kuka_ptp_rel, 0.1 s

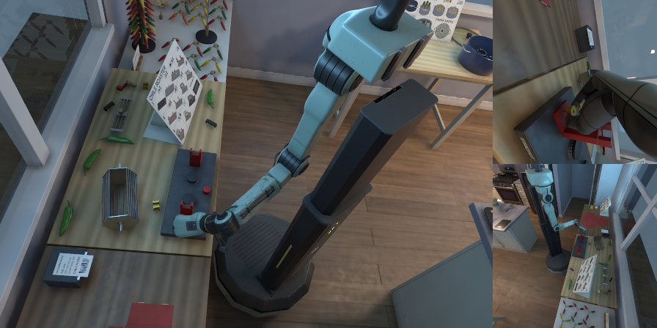R joints -97 0 86 -48 -72 29, 188 439 73, 52 -24 -82, 41 91 0, 12, tips 21 35 148, 21 76 150, 8 55 75, -13 52 68. Torso joints 823. Base. Camera -301 766 1352, 37 -45 -81, -62 -77 15

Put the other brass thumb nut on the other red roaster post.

PTP_REL {A1 0.02, A2 0.11, A3 -0.55, A4 -0.10, A5 0.30, A6 0.32}
GRIP(0.0)
